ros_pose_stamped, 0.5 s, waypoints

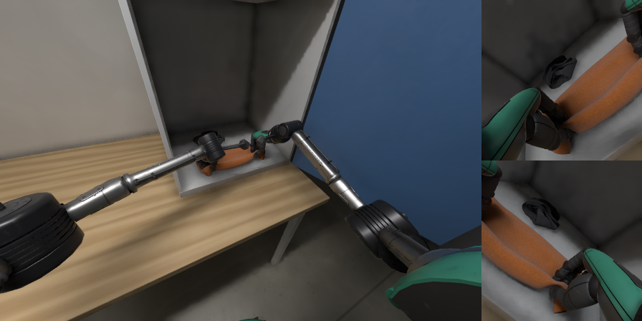R 666 -273 859, 15 5 -99, 95 27 16, 4, tips 20 33 125, 25 52 126, 5 52 126, -13 49 122, -28 51 110. L 635 -76 857, 16 1 -99, -99 -4 -16, 6, tips 17 -30 126, 22 -51 126, 5 -51 126, -13 -49 122, -28 -51 110. Base. Head -17 31. Camera 152 -27 1281, 73 -25 -64, -29 -95 4
right_pose: {position: {x: 0.6662, y: -0.2733, z: 0.8594}, orientation: {x: 0.600, y: 0.796, z: 0.064, w: 0.045}}
right_gripper: {position: 0.0042}
right_thumb: {thumb_x: 0.0203, thumb_y: 0.0329, thumb_z: 0.1250}
right_index: {index_x: 0.0249, index_y: 0.0525, index_z: 0.1258}
right_middle: {middle_x: 0.0048, middle_y: 0.0516, middle_z: 0.1260}
right_ring: {ring_x: -0.0130, ring_y: 0.0488, ring_z: 0.1222}
right_little: {little_x: -0.0278, little_y: 0.0505, little_z: 0.1098}
left_pose: {position: {x: 0.6347, y: -0.0761, z: 0.8574}, orientation: {x: -0.717, y: 0.692, z: -0.053, w: 0.057}}
left_gripper: {position: 0.0057}
left_thumb: {thumb_x: 0.0169, thumb_y: -0.0302, thumb_z: 0.1257}
left_index: {index_x: 0.0223, index_y: -0.0511, index_z: 0.1259}
left_middle: {middle_x: 0.0046, middle_y: -0.0507, middle_z: 0.1263}
left_ring: {ring_x: -0.0130, ring_y: -0.0487, ring_z: 0.1221}
left_little: {little_x: -0.0285, little_y: -0.0506, little_z: 0.1100}
base: {forward: 0.0000, left: 0.0000, turn_left: 0.000}
head: {pan: -0.301, tilt: 0.550}

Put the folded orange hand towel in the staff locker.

right_pose: {position: {x: 0.6662, y: -0.2733, z: 0.8614}, orientation: {x: 0.603, y: 0.794, z: 0.068, w: 0.046}}
right_gripper: {position: 0.0646}
right_thumb: {thumb_x: 0.0145, thumb_y: 0.0073, thumb_z: 0.1241}
right_index: {index_x: 0.0209, index_y: 0.0856, index_z: 0.1253}
right_middle: {middle_x: 0.0039, middle_y: 0.0864, middle_z: 0.1247}
right_ring: {ring_x: -0.0121, ring_y: 0.0862, ring_z: 0.1221}
right_little: {little_x: -0.0276, little_y: 0.0886, little_z: 0.1094}
left_pose: {position: {x: 0.6347, y: -0.0761, z: 0.8594}, orientation: {x: -0.717, y: 0.693, z: -0.053, w: 0.057}}
left_gripper: {position: 0.0638}
left_thumb: {thumb_x: 0.0150, thumb_y: -0.0071, thumb_z: 0.1241}
left_index: {index_x: 0.0206, index_y: -0.0862, index_z: 0.1245}
left_middle: {middle_x: 0.0040, middle_y: -0.0853, middle_z: 0.1251}
left_ring: {ring_x: -0.0127, ring_y: -0.0860, ring_z: 0.1211}
left_little: {little_x: -0.0278, little_y: -0.0879, little_z: 0.1094}
base: {forward: 0.0001, left: -0.0004, turn_left: 0.000}
head: {pan: -0.294, tilt: 0.559}
